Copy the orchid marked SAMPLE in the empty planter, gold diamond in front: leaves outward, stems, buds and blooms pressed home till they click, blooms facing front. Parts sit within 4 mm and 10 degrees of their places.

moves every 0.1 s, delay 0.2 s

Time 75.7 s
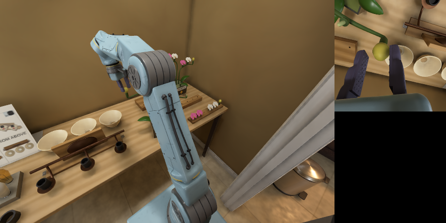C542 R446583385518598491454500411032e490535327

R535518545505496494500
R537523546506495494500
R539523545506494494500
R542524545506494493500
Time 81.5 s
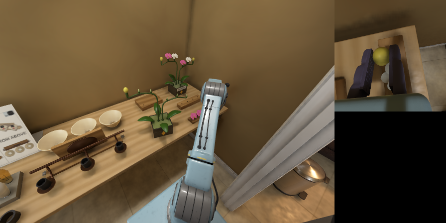C542 R605645459565563543555501416022e550578368

R460471475499504500500
R461471474500505500500
R460471475500505500500
R460471475499505500500
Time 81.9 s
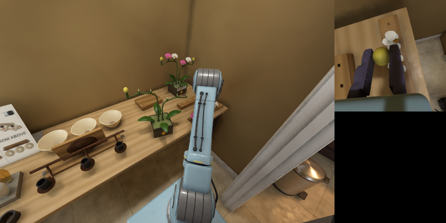C542 R588632448567563539550501413022e538560361

R460471474499505501500
R461472475499505501500
R460472475499505500500e482477475
R459471475500505500500
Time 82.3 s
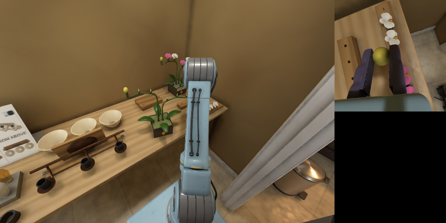C542 R571619437569563534543501410022e526547351

R461471475500504500500
R460471475499504500500
R460471475499505500500
R460471475499505500500
